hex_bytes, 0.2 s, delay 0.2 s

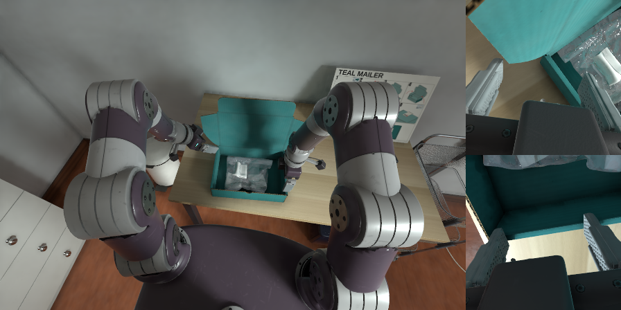R 206 711 369, 0 100 0, 9 0 100, 94. L -104 658 500, 48 79 39, 64 0 -77, 94. Base. Camera 1539, 0 83 55, 100 0 0

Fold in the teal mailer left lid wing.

800800800800800800000800800800800800800010800800800
